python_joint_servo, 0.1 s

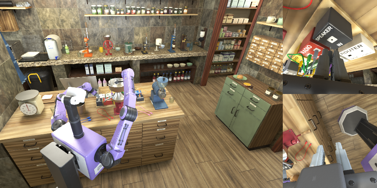R joints 146 7 56 55 100 135 -133, 496 -61 418, -2 4 -100, -84 -55 0, 26. L joints 116 54 47 55 -34 -60 -12, 687 502 126, 52 -14 -84, 26 97 0, 10. Torso joints 761. Base. Camera -362 -720 1128, 72 44 -53, 53 -85 1
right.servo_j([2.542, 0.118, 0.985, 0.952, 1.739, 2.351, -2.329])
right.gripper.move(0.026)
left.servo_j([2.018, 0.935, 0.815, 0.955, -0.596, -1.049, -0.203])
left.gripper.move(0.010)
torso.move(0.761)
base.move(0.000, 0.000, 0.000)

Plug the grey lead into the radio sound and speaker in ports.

right.servo_j([2.541, 0.117, 0.984, 0.950, 1.739, 2.352, -2.331])
left.servo_j([2.012, 0.932, 0.815, 0.953, -0.595, -1.043, -0.205])
left.gripper.move(0.000)
